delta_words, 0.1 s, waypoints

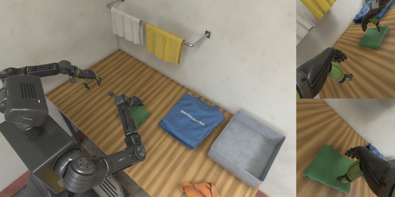R -95 1046 800, 0 100 2, 59 -2 80, 84, tips 15 -3 124, 21 96 126, 4 96 125, -13 97 122, -28 98 106. L -357 949 912, 9 100 3, -91 9 -40, 56, tips 15 -11 124, 21 -83 126, 4 -83 125, -12 -83 122, -28 -85 109. Base. Camera 1924, 0 76 65, 100 0 0

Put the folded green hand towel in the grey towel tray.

R down 10 ccw 1t500501500i500501500m500500500l499500500 Lt500500500i500499500m500500500r500500500l500499500 B500500500
